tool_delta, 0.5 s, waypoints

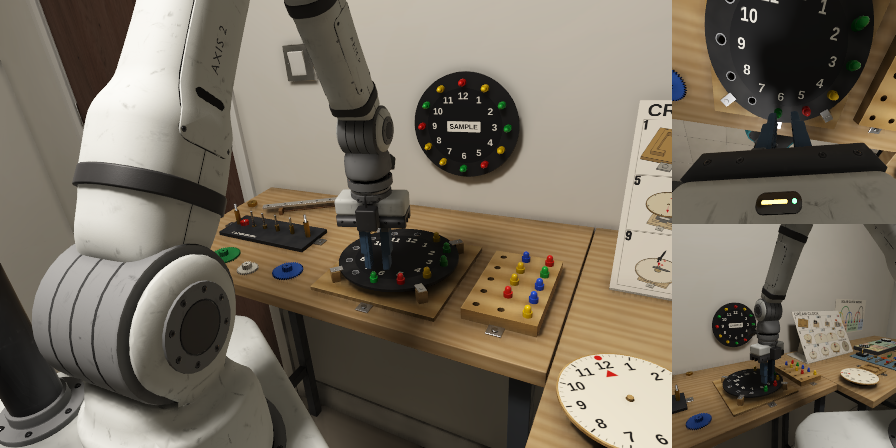R 17 405 689, -1 100 0, 95 1 -31, 20. Base. Camera 475, -6 43 90, 99 13 0

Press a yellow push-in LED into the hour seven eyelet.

R528701497500500500500
